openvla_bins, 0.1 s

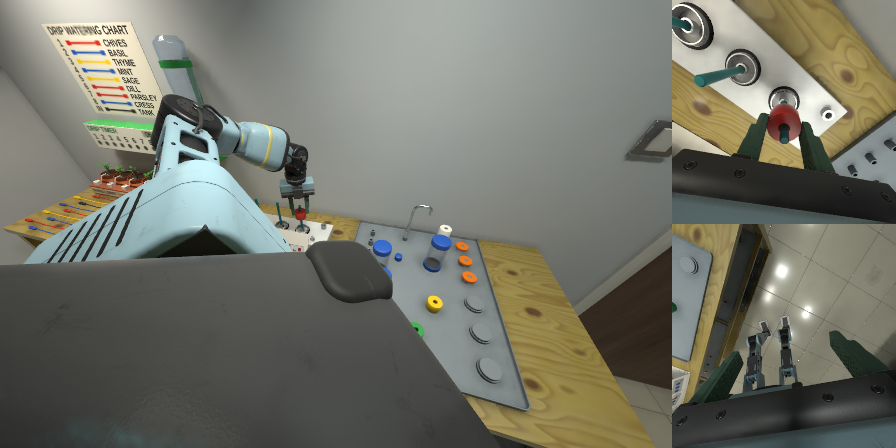R 292 289 57, 0 77 64, 41 58 -71, 110. L -131 -49 816, 0 78 63, 98 -14 16, 39. Base. Head 66 39. Camera 608, 0 -77 -63

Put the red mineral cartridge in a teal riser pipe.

128 128 128 128 128 128 255 128 136 134 128 128 128 78 128 128 128 128 128
